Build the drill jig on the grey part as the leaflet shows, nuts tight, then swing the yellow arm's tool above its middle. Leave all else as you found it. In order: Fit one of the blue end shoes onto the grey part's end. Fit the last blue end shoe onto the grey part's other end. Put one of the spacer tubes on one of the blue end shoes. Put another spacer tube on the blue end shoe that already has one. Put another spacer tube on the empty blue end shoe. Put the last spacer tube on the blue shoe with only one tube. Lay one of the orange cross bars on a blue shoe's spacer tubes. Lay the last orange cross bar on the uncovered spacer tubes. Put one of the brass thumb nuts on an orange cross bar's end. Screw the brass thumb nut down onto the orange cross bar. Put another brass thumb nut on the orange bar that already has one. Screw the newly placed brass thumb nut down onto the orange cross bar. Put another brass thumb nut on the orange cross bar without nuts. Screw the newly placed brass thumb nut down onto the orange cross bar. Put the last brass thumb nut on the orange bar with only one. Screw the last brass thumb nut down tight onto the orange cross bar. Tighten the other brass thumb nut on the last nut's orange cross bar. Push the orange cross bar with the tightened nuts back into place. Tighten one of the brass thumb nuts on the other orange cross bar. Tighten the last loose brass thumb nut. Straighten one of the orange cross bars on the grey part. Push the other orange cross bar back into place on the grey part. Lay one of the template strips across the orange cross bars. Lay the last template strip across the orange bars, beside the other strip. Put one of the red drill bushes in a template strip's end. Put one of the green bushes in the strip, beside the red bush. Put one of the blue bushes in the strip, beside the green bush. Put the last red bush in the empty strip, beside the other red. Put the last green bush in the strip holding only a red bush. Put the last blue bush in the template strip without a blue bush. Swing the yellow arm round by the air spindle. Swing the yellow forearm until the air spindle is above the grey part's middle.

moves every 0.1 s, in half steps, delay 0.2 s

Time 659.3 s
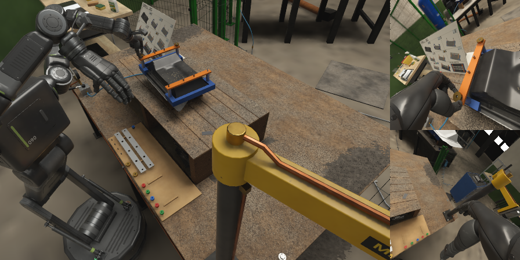C546 R431613399500600500594500466096t515488623i521606624m504606625r487607622l472604602e367593346 L415673561501600501485501401010t515470624i516435625m507455563r490457556l478458551e333612544

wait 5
Lt500498499i500502499m500500501r500500501l500500501
Lt500504500i500496500m500500502r500501502
Lt500504500i500496500m500500503r500501502l500501502
Lt501503500r500501502l501501502
Li499498500m500500502r500500502
Lt502501500m500500502l501500502
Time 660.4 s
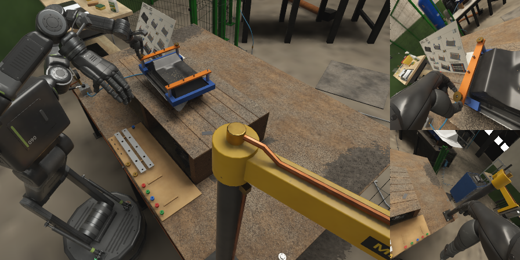C546 R431612399500600500594500466096t515488623i521606624m504606625r487607622l472604602e367593345 L415672561501600501485501401016t516474624i516431625m507455565r490458558l478459553e333612544

Lt501499500i499501500r500500501
Lt501496500i500504500m500500502r500500501
Lt500493499i501508499
Lt500491499i501510499r500500501l500500501
Lt498493499i501508499
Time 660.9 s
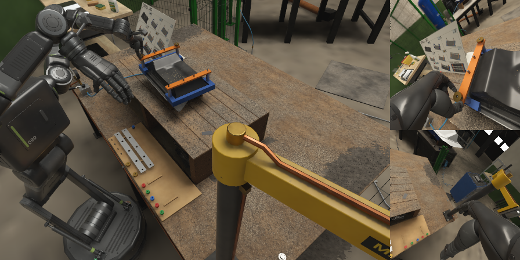C546 R431612399500600500594500466096t515488623i521606624m504606625r487607622l472604602e367593346 L415673561501600501485501401013t517472624i515433625m507455568r490458560l479459555e333612544

Li502507499
Lt496493498i503507498
Lt495492498i505508498m500500501
Lt494491499i506508498
Lt494490499i506509498
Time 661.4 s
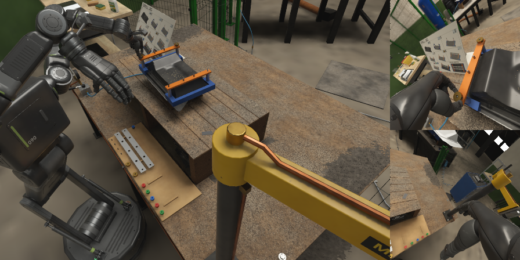C546 R431612399500600500594500466096t515488623i521606624m504606625r487607622l472604602e367593346 L415672561501600501485501401011t515471624i517434626m507455568r490458561l478459555e333612544

Lt495489499i504510498r500500501
Lt496489498i502510498
Li501510498
Lt497498500i503503500
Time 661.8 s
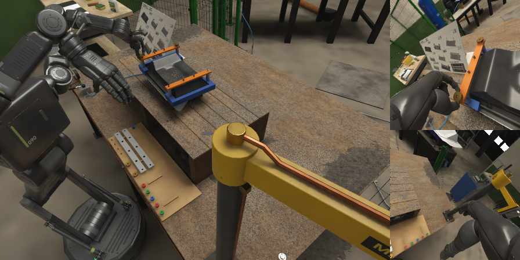C546 R431612399500600500594500466096t515488623i521606624m504606625r487607622l472604602e367593346 L415672561501600501485501401006t506467625i526437626m507455569r490458561l478459556e333612544

Lt495501500i504500500
Li503498500
Lt501504500i499495500
Lt509507500i492492500
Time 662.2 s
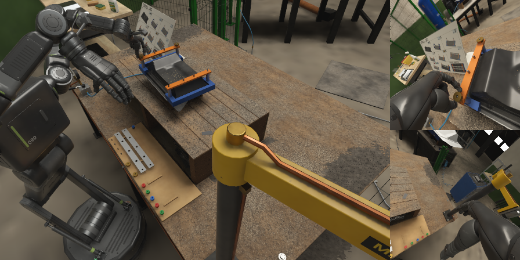C546 R431613399500600500594500466096t515488623i521606624m504606625r487607622l472604602e367593346 L415673561501600501485501401004t500466624i531439626m507455569r490458562l478459556e333612544

Lt515508500i486493500
Lt514506500i486496500
Lt509500499i492501499
Lt504495499i498506499
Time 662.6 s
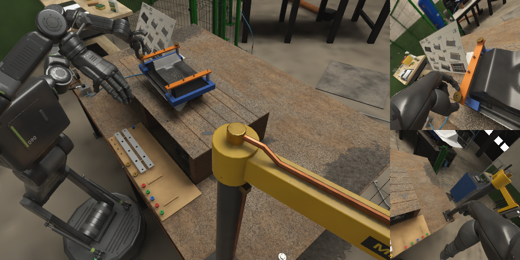C546 R431612399500600500594500466096t515488623i521606624m504606625r487607622l472604602e367593346 L415673561501600501485501401015t511473625i520431626m507455569r490458562l478459556e333612544

Lt501491499i500509499
Lt499492499i501508499
Lt498493499
Lt497493498i502507498
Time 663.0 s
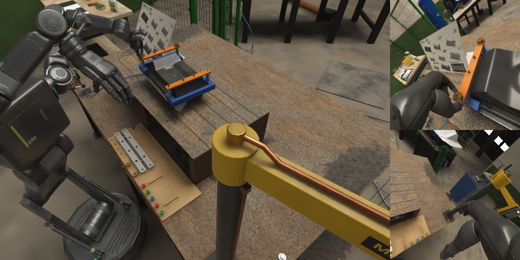C546 R431612399500600500594500466096t515488623i521606624m504606625r487607622l472604602e367593346 L415672561501600501485501401011t516471624i515434626m507455569r490458562l478459556e333612544

Lt496493498i504508498
Lt494492498i505508498
Lt494491499i506509498
Lt494490499i505510498
Lt496489499i504510498
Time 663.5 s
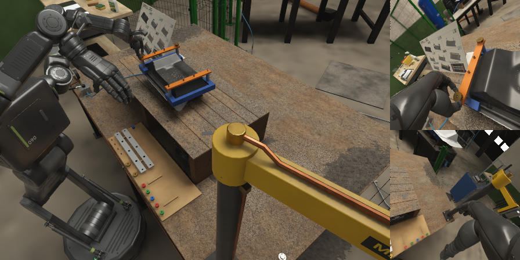C546 R431612399500600500594500466096t515488623i521606624m504606625r487607622l472604602e367593346 L415673561501600501485501401010t511470624i520435626m507455569r490458562l478459556e333612544

Li502510498
Lt496496500i503504500
Lt496499500i504501500
Lt495501500i504499500
